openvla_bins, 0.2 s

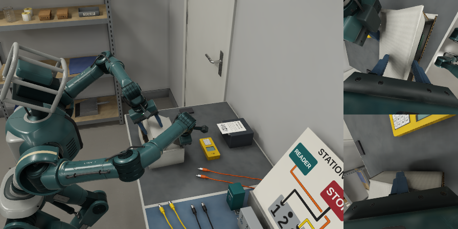R 40 105 1379, -7 37 93, 22 91 -35, 0. L -81 56 1340, 36 71 61, -90 42 4, 62. Base. Camera 1796, 0 -82 -57

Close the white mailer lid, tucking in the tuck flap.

128 128 128 128 128 128 0 125 135 132 133 139 113 144 128 128 128
